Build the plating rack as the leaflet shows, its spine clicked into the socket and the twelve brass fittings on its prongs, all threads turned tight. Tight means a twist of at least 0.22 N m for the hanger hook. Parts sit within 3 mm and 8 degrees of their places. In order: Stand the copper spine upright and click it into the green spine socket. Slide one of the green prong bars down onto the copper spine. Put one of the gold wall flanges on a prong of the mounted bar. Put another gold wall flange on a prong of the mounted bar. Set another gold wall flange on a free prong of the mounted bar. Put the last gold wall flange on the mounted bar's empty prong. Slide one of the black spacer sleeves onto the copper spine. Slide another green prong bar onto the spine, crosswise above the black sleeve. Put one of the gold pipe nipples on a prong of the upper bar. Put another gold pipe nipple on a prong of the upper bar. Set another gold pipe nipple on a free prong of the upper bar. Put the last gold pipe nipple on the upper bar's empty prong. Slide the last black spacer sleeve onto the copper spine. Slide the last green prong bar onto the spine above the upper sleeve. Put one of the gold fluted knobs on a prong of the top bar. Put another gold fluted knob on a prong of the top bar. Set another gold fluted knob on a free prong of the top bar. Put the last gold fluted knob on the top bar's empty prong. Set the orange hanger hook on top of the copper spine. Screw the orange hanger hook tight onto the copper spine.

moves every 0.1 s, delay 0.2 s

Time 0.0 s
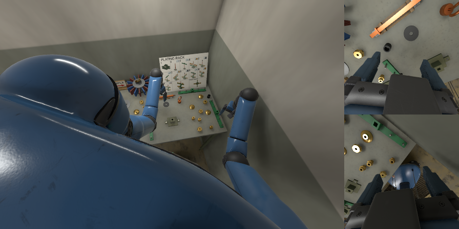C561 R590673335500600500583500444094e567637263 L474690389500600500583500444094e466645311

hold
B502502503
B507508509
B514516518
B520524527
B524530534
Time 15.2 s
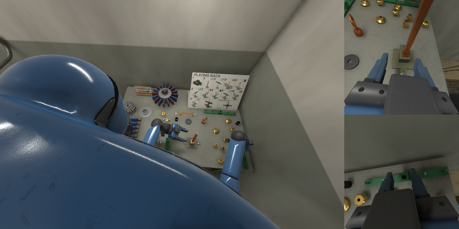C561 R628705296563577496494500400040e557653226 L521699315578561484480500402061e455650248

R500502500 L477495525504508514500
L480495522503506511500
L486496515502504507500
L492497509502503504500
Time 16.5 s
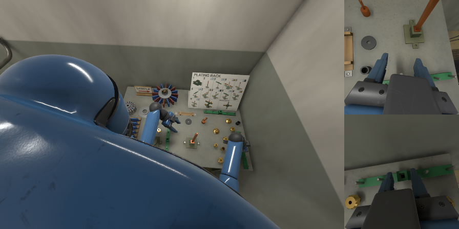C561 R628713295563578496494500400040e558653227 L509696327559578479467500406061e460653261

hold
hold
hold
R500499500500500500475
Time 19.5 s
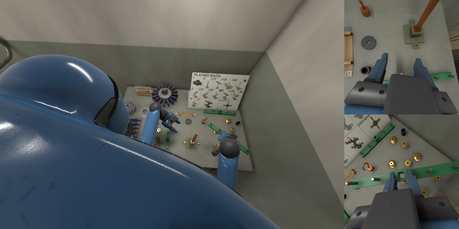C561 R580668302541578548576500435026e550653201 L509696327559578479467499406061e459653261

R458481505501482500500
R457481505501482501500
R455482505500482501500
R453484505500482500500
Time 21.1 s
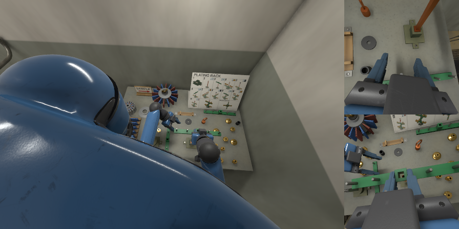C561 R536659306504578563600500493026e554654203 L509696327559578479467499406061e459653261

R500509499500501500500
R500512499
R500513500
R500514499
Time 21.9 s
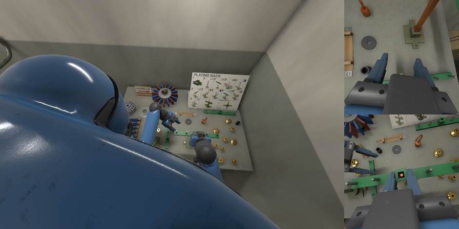C561 R536670306505578563600500492026e555653199 L509696327559578479467500406061e459653261

R499540499
R499540500
R499540500
R499540499
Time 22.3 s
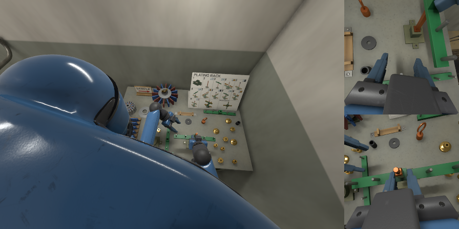C561 R536687306505578563600500492026e556652194 L509696327559578479467500406061e459653261

R499538499
R499527500
R499514500
R499504500
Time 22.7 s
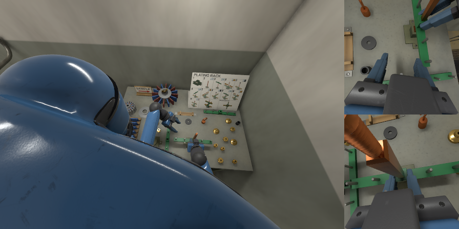C561 R536704306505578563600500492026e557652193 L509696327559578479467499406061e459653261

hold
hold
R499500500500500500535
hold
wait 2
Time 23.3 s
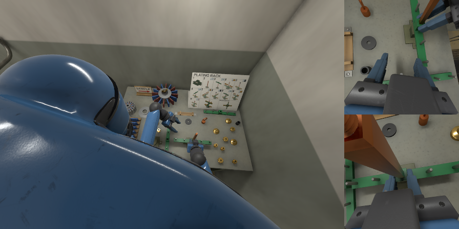C561 R536706306505577563600500492026e557652194 L509696327559578479467500406061e459653261

R499500500
hold
hold
hold
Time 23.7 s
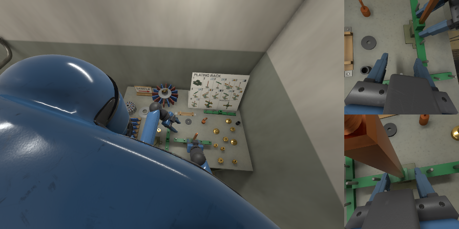C561 R535707306505578563600500492061e557652194 L509696327559578479467499406061e460653261

R500497498
R500493495
R502488489
R506481481
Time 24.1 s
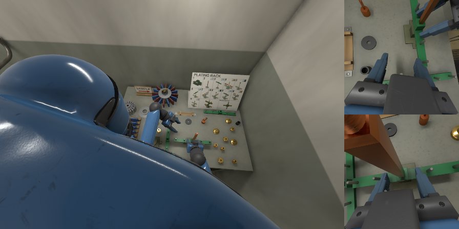C561 R535705305505577563600500492061e557652193 L509696327559578479467499406061e459653261

R512476475
R519474471
R522475470
R523479473
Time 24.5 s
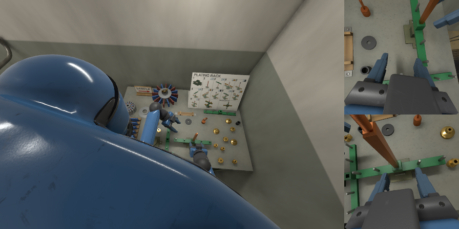C561 R540696295505578563600500492061e560648181 L509696327559578479467499406061e459653261

R518484481
R512490488
R507495493 L500500501
hold
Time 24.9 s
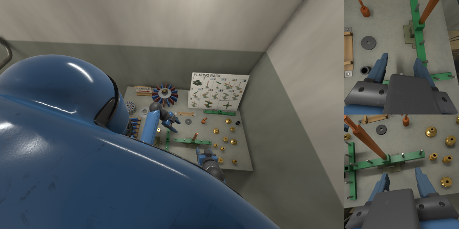C561 R548688286505578563600500492061e557643170 L509696327559578479467500406061e459653261

hold
hold
R500501500 L500500500
Re500495500 L500501500e500495500
Re500489500 Le500489500
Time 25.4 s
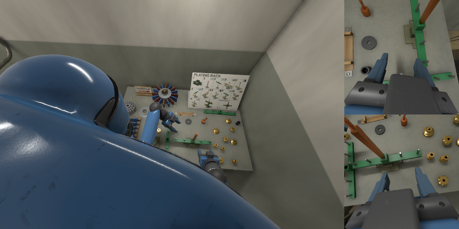C561 R549688285505578563600500492061e556643169 L509696327559578479467499406061e459653261

Re500486500 Le500485500
R500500500e500486501 L500500500e500486500
Re500489501 L500499500e500488500
R500499500 Le500493500
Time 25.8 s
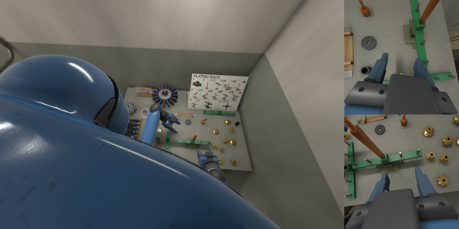C561 R549693286505578563600500492061e557642169 L509701327559578479467499406061e460652261

hold
hold
R500500500 B500500501
B503495509
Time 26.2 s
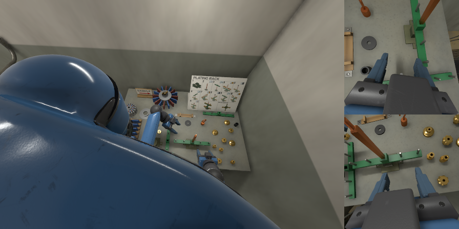C561 R549695286505578563600500492061e556643170 L509703327559578479467500406061e459653261

B508485525
B514474543
B518466555
B520464559
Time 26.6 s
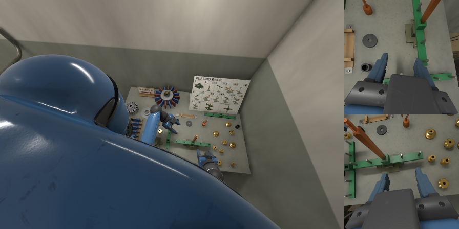C562 R550695285505578563600499492061e556643169 L511703327560577479467500406061e461653262

B519466557
B516472547
B510483530
B503495512
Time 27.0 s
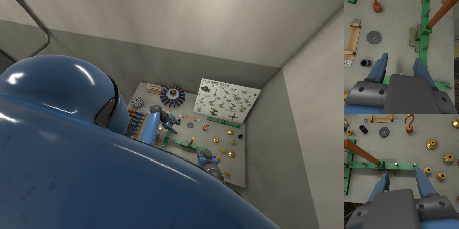C561 R548695286505577563600501492061e551643170 L508703328559578479467500406061e456653263

L494500501
hold
hold
hold
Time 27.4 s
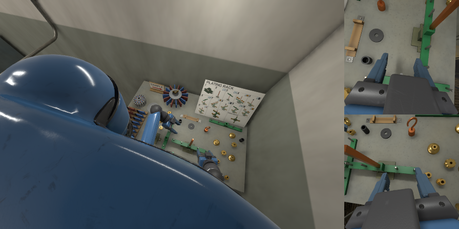C562 R549695285505578563600500492061e557643169 L509703327559578479467499406061e460653261

hold
hold
hold
hold
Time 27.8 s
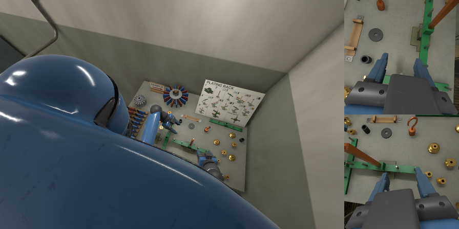C561 R548695286505578563600500492061e555643170 L509703327559578479467499406061e458653261

hold
L505501498
L514502496501501502500
L526504494501502504500
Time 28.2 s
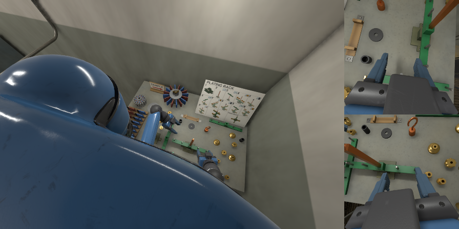C561 R549695286505578563600500492061e557643170 L510704327559578479467500406061e460653261

L536506492502503505500
L543507490503504506500
L546508488503505507500
L548508488503505508500
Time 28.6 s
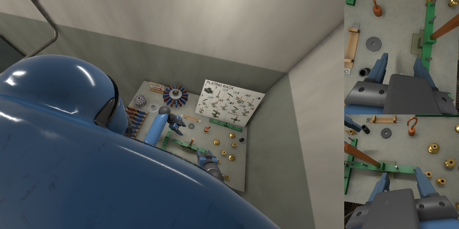C561 R549695286505578563600500492061e556643170 L524706324552583479463500407061e457654265

L549508488504505508500
L549508489504505508500
L549508489504505508500
L550508488504505508500
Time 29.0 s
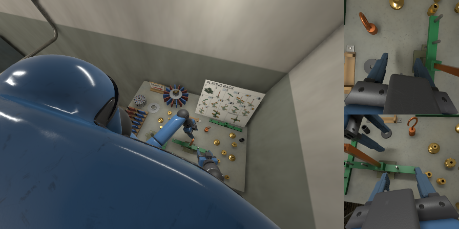C561 R549695286505578563600500492061e557643170 L543709319541589480457500410061e462654273

L549508488505505508500
L548507489505505507500
L548507489504505506500
L545507490504504506500
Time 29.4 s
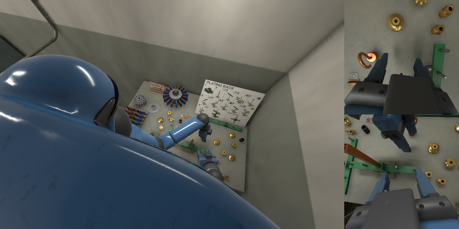C561 R549695286505578563600500492061e556643170 L564713314528595484450500413061e477652282

L539507491504504505500
L527508494503503503500
L515509497501501502500
L506508498
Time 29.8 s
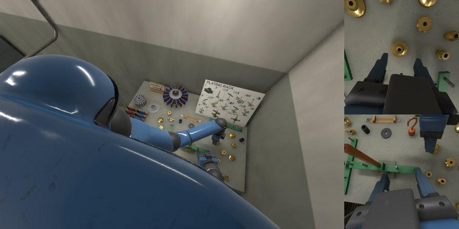C561 R549695286505578563600500492061e556643170 L583718310518598488444500417061e500644288

L501505500
L499504501
L499504501
L500503500
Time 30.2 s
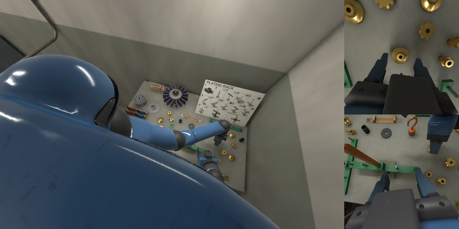C561 R549695286505578563600500492061e557643170 L585720310518598488444500417061e503642289

hold
hold
hold
L501508499501501500500
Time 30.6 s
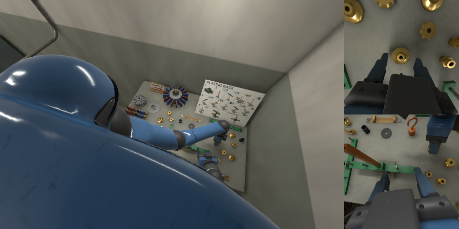C561 R549695286505578563600500492061e556643170 L585721310518598488444500417061e503642289

L502517499
L502518500
L501514500
L500508500
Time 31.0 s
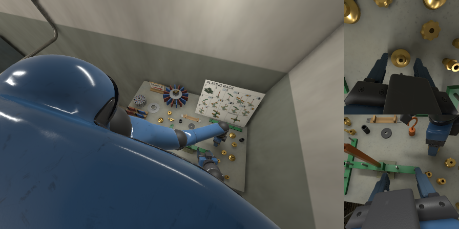C561 R549695286505578563600500492061e557643170 L586727310517598489443500418061e506641290

L500502500
hold
hold
L500500500500500500476
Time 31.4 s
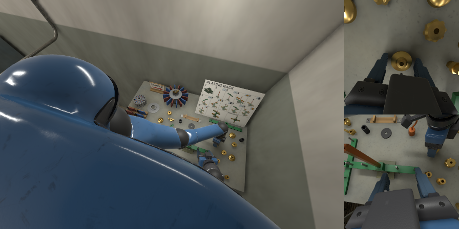C561 R549695286505578563600500492061e556643170 L586729310517598489443500418061e507640290

hold
hold
hold
hold
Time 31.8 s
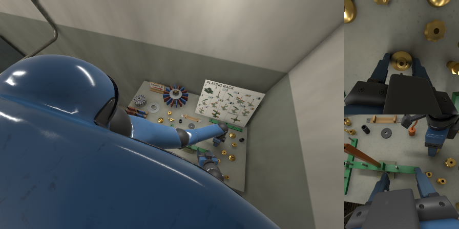C561 R549695286505578563600500492061e556643170 L586729310517598489443500418047e507640290

hold
L500496500
L500490500
L499480501
L496467502
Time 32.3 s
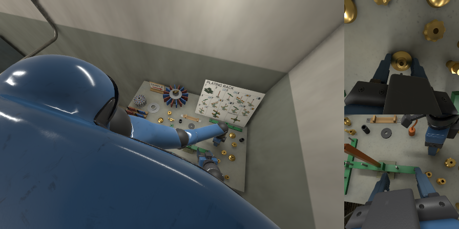C561 R549695286505578563600500492061e556643170 L586727310517598489443500418047e506640290

R502500501 L491459506
R508502505 L486457511
R517505510 L478462518
R528508517 L471470524
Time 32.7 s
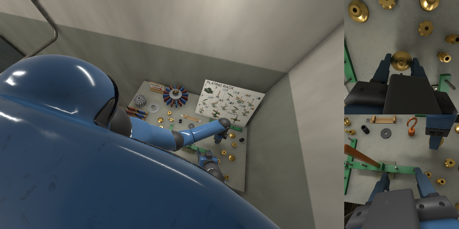C561 R551696287505577563600500492061e554644170 L583711312518598489444501417047e499645289

R536510522 L465481529
R542511525 L460490532
R545512526 L457496530
R546512526 L454499524
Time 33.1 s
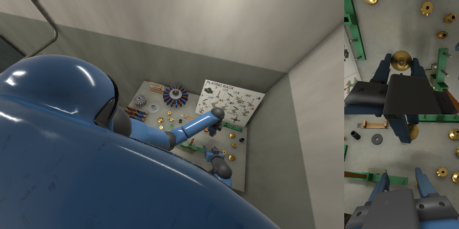C561 R566700296505577563600500492061e543648181 L568702324518598488443501418047e489648290

R545512525499500500500 L452500513
R545513524496500500500 L450500501
R545513524492500500500 L452500488
R544513523487500500500 L455501476500499501500
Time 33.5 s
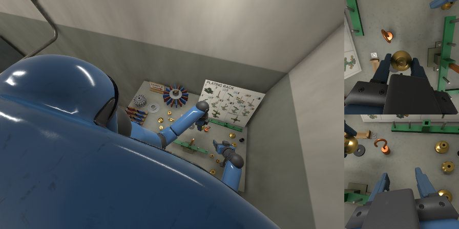C562 R585706307504579561600501493061e545653201 L547701330518598488443501418047e476652285

R544514522483500501500 L459501468
R543514521481501501500 L462500464
R541513519482500501500 L465500463
R539512518484500501500 L468501465
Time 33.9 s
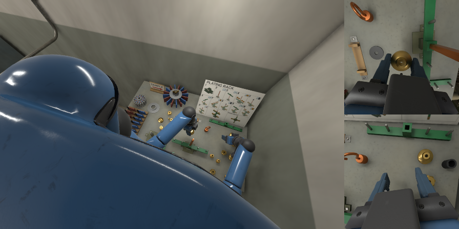C561 R605712317503591541600501493061e560653226 L529701317517598489444501417047e460654271

R532512515487500500500 L475503472
R520511509491500500500 L484507482
R510510504495500500500 L491508491
R504508502 L496506496
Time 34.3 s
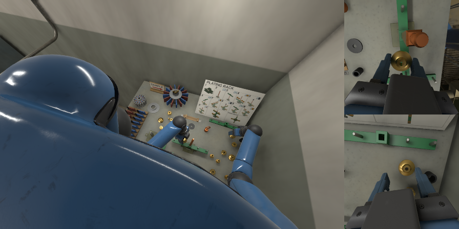C561 R619718323501597523600500493061e573645245 L518703305517598489444500417047e447652260

R500506500 L500504499
R499505499499500500500 L500504500
L500503500
R500501500
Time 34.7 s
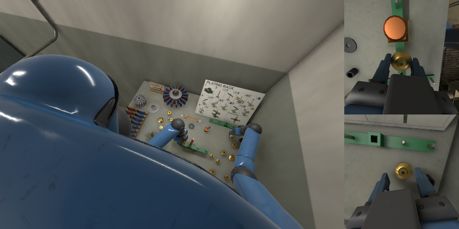C561 R619721324501598521600500493061e575643248 L517705305517598489444500417047e446652260

L500500500
R500500500
hold
R501504500 L500502500500500499500
R502513500501500499500 L500506501
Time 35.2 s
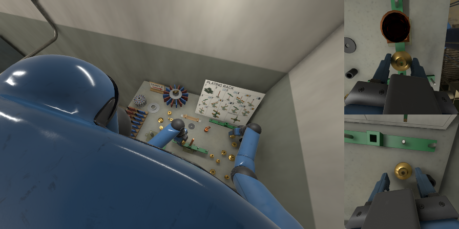C561 R619721324501598520600500493061e575643248 L517706304517598489444500417047e446652260

R502518500 L499511501
R501517500 L499517501
R501511500 L500518500
R500505500 L500514500
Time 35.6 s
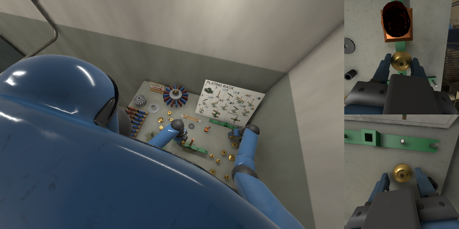C561 R620727324502598521600499493061e577642250 L517710305518598488444500417047e446652259

L499508500
hold
hold
hold
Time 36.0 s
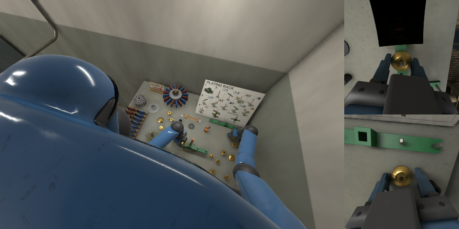C561 R620729324502598521600499493061e577641250 L517715305518598488444501417047e446652259

hold
R500500500500500500476 L500500500500500500514
hold
hold
hold
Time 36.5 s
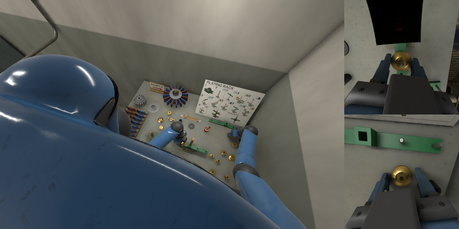C561 R620729324502598521600499493059e577641251 L517715305518598488444501417047e446652259

hold
hold
R500496500 L499496500
R499490500 L498491500
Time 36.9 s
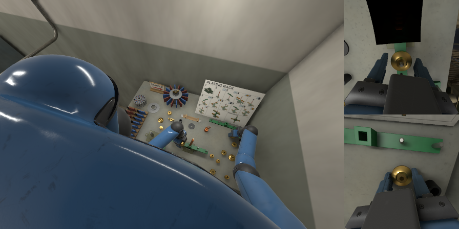C561 R620729324502598521600500493046e577641251 L517715305518598489444501417061e446652259

R495483498500498500500 L494489503
R488476494500495500500 L487490507500500501500
R479474488500492500500 L479494510501500502500
R470476483500489500500 L472498513502500502500
